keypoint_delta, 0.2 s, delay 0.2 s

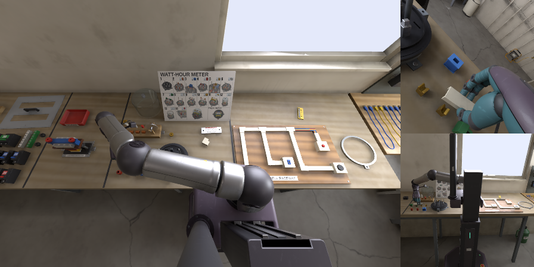R -376 757 242, 0 100 0, 25 0 -97, 18, tips 15 29 124, 23 63 125, 6 62 125, -10 40 58, -21 41 52. Base. Head 0 63. Camera 1658, 0 89 45, 100 0 0

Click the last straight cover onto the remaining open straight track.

R506477502506500483496500511t502522493i498490497m500490496r500503498l500500499 B500500500 E500499
